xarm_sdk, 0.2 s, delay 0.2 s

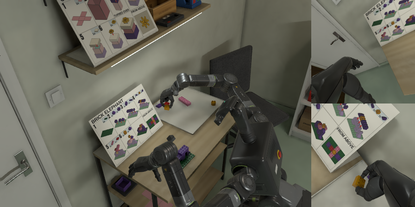R 681 -240 867, 0 0 -100, 99 11 0, 14, tips 18 25 124, 18 66 125, 7 44 66, -10 41 58, -21 40 53. L 500 411 1015, 0 0 -100, -100 0 0, 96, tips 15 12 123, 21 -106 124, 4 -106 125, -13 -107 122, -28 -104 102. Base. Camera 78 1090 2001, 36 -71 -61, -91 -41 -7
right.set_servo_cartesian([680.5, -239.7, 866.8, -179.8, 0.0, 96.2])
right.set_gripper_position(125)
right.move_thumb(18.3, 25.5, 124.4)
right.move_index(18.1, 65.7, 125.3)
right.move_middle(6.6, 43.5, 65.8)
right.move_ring(-9.9, 40.6, 58.4)
right.move_little(-21.5, 40.2, 53.1)
left.set_servo_cartesian([499.5, 411.0, 1015.4, 179.9, 0.1, -90.0])
left.set_gripper_position(850)
left.move_thumb(15.0, 12.0, 123.1)
left.move_index(21.1, -105.7, 124.2)
left.move_middle(4.0, -106.2, 125.3)
left.move_ring(-12.6, -106.9, 121.5)
left.move_little(-28.1, -104.4, 102.2)
base.move(0.0, 0.0, 0.0)

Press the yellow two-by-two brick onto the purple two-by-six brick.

right.set_servo_cartesian([611.1, -147.9, 896.9, -179.9, 0.0, 90.9])
right.set_gripper_position(0)
right.move_thumb(22.2, 54.1, 114.0)
right.move_index(19.2, 39.7, 115.0)
right.move_middle(6.6, 44.6, 62.6)
right.move_ring(-10.0, 40.9, 56.8)
right.move_little(-21.7, 41.9, 50.8)
left.set_servo_cartesian([499.6, 411.4, 1015.3, 179.9, 0.0, -90.0])
base.move(-0.2, 0.1, 0.0)
